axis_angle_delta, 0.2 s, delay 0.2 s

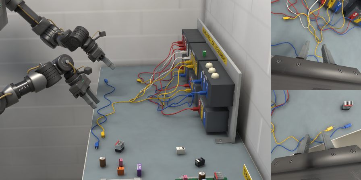R 545 -237 122, 59 -11 -80, -22 -98 -3, 37. L 619 46 181, 69 4 -73, 15 -98 10, 37. Base. Camera 627 -1667 813, 5 91 -41, 100 -7 -2

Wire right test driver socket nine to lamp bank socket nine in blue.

right position: -1.2 -4.1 -0.5; rotation: -0.01 0.02 -1.00 15.8
left position: -1.4 6.7 -3.3; rotation: 0.09 -0.02 1.00 18.1
base: 0.0 0.0 0.0
